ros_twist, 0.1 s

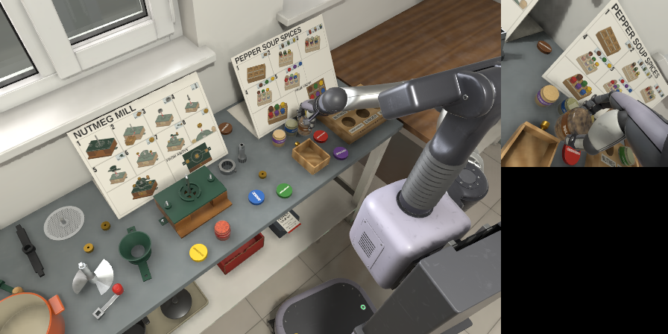R 546 -79 124, 0 0 -100, 100 1 0, 40, tips 13 14 105, 20 67 105, 4 66 105, -8 35 48. Base. Camera -172 447 1019, 55 -25 -79, -41 -91 0

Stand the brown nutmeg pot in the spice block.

twist: {linear: {x: 0.091, y: -0.197, z: 0.005}, angular: {x: 0.01, y: -0.09, z: -0.42}}
gripper: {position: 0.025}
thumb: {thumb_x: 0.000, thumb_y: 0.000, thumb_z: 0.000}
index: {index_x: 0.000, index_y: 0.000, index_z: 0.000}
middle: {middle_x: 0.000, middle_y: 0.000, middle_z: 0.000}
ring: {ring_x: 0.000, ring_y: 0.000, ring_z: 0.000}
cmd_vel: {linear: {x: 0.000, y: 0.000}, angular: {z: 0.00}}
